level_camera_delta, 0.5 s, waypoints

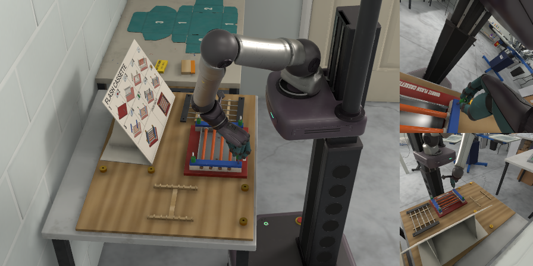R 113 1243 1416, 3 100 -2, 94 -4 -34, 5, tips 15 35 124, 24 56 126, 5 56 125, -11 43 56, -22 42 51. Base. Camera 1345, -1 63 78, 100 1 0

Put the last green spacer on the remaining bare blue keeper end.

R503502501498500499495t500517494i498491497m500490495r500500500l500500500 B500500500
